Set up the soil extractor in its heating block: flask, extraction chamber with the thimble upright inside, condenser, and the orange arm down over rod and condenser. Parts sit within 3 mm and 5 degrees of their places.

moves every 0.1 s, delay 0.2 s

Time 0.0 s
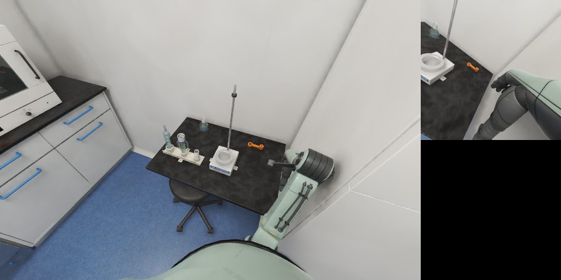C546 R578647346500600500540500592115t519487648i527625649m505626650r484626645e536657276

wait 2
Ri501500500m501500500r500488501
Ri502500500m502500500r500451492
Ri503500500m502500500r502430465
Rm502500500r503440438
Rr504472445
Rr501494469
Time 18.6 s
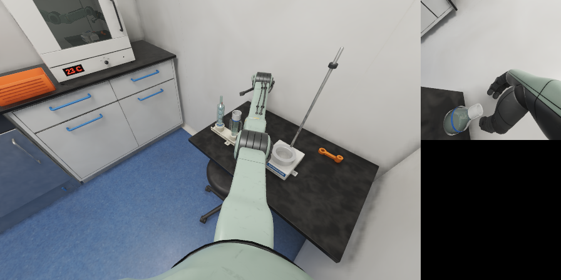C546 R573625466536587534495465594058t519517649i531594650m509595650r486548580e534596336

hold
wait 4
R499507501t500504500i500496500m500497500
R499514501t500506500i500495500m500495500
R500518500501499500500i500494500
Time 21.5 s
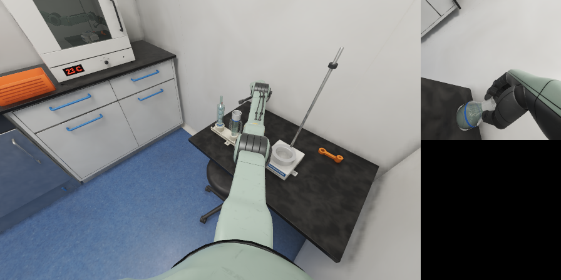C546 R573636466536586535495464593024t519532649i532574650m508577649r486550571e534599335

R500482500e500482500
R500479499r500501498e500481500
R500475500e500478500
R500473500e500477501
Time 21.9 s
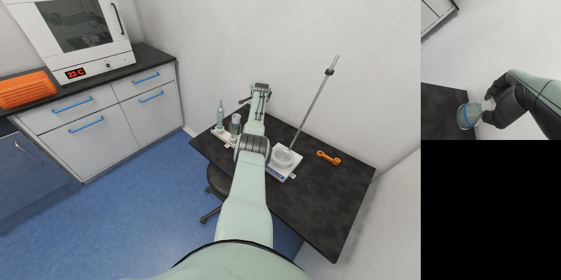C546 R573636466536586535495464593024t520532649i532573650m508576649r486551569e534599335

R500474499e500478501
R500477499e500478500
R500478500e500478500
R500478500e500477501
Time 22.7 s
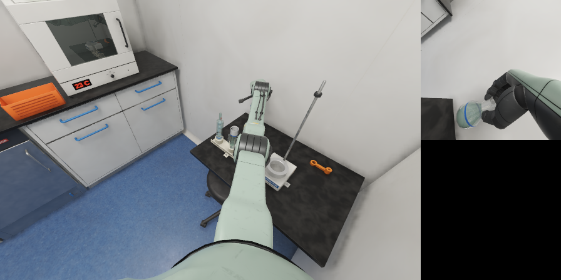C546 R573635467536586535495464593024t520532649i532573650m508576649r486551567e534599335

R500476499e500478500
R500477499e500478500
R500478500e500477500
R500478500e500477501
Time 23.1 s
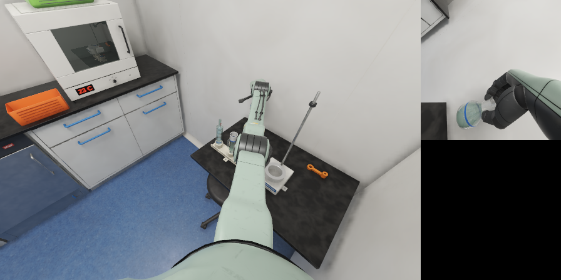C546 R573634466536586535495464593024t520532649i532573650m508576649r486551567e534599335

R500477500e500477500
R500477500e500477500
R500477500e500477500
R500477499e500478500
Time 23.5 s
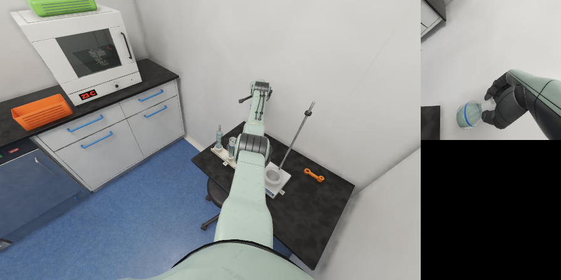C546 R573635467536586535495464593024t520532649i532573650m508576649r486551567e534599335

R500479499e500478500
R500482500e500478500
R500486500e500481500
R500491500e500489500
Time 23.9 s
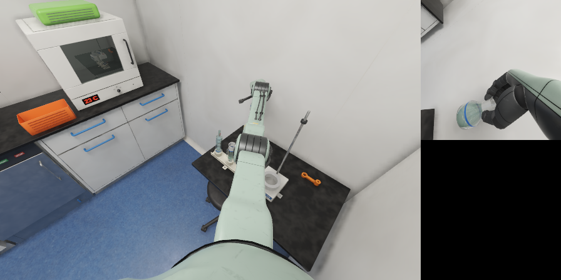C546 R573635466536586535495464593024t520532649i532573650m508576649r486551567e534599335

hold
hold
hold
hold
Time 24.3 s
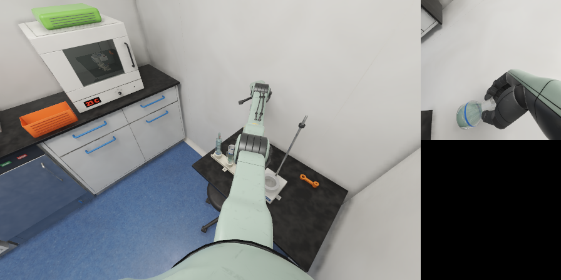C546 R573636466536586535495464593024t520532649i532573650m508576649r486551567e534599335

hold
R500501492
R500504484
R501509477
R501508473500499501500
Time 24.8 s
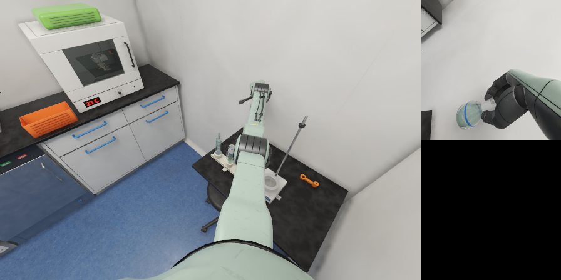C546 R573637464536586535495464593024t520532649i532573650m508576649r486551567e534606332

R501510470
R502511466
R501513462499499501500
R501514458
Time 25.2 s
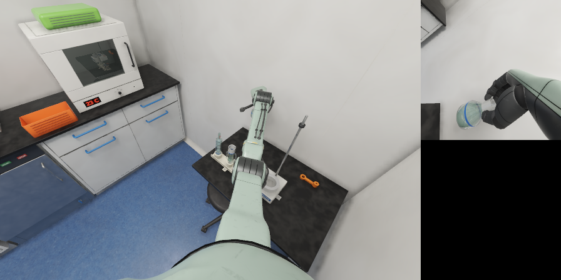C546 R573640452535586536494464593024t520532649i532573650m508576649r486551567e533624322

R502516453499499500500
R502517450499499500500
R502517449499498501500
R503517449
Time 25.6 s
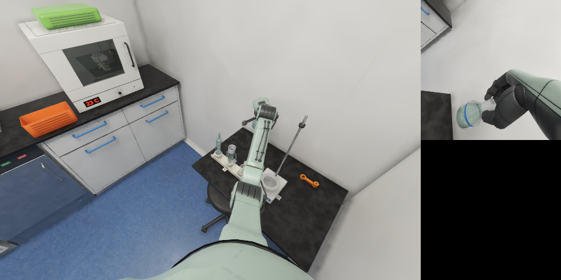C546 R573647433534586537492464593024t520532649i532573650m508576649r486551567e532641307

R502518449499499501500
R503518449498498501500
R504517450498497501500
R505517450499497501500
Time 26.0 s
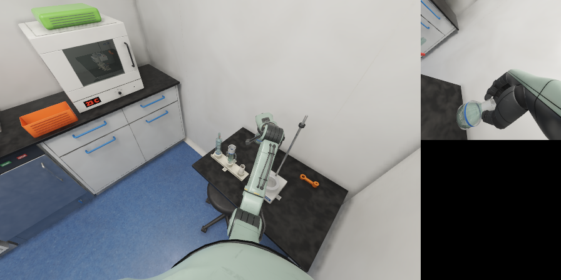C546 R574654411533587537490464593024t520532649i532573650m508576649r486551567e529653289

R506517449499496501500
R508516449499494501500
R511516450499493502500
R513516453498492502500
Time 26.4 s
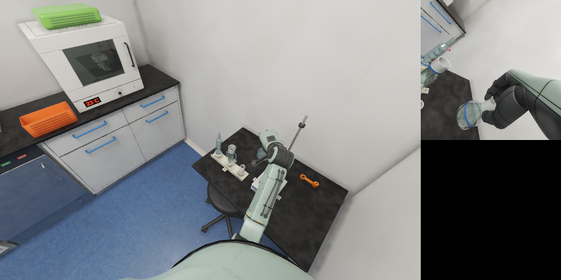C546 R576661388530587539485464592024t520532649i532573650m508576649r486551567e527661272

R514515457498491501500
R512515468499493501500
R507514481499496501500
R503511492
